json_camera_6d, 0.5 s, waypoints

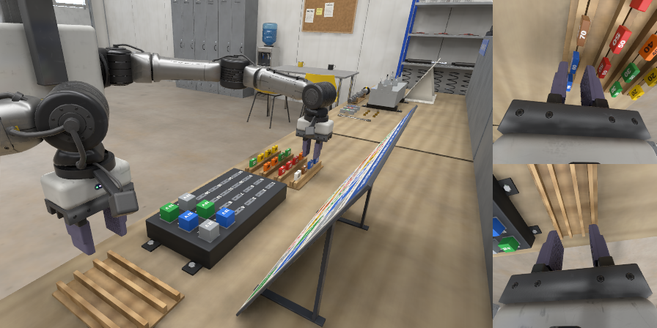R -210 99 435, -3 91 41, -55 33 -77, 40. L 199 -35 922, -3 91 41, -86 -24 46, 22. Base. Camera 409, 3 -91 -41
{"right": {"position": [-0.210, 0.099, 0.435], "rotation": [0.837, 0.251, -0.486, -0.546, 0.327, -0.771], "gripper": 0.040}, "left": {"position": [0.199, -0.035, 0.922], "rotation": [-0.513, 0.334, -0.791, -0.857, -0.237, 0.457], "gripper": 0.022}, "base": [0.000, 0.000, 0.000]}

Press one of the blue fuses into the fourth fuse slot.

{"right": {"position": [-0.210, 0.099, 0.434], "rotation": [0.837, 0.251, -0.486, -0.546, 0.327, -0.771], "gripper": 0.040}, "left": {"position": [0.199, -0.028, 0.926], "rotation": [-0.539, 0.328, -0.776, -0.842, -0.247, 0.480], "gripper": 0.022}, "base": [0.000, 0.000, 0.000]}
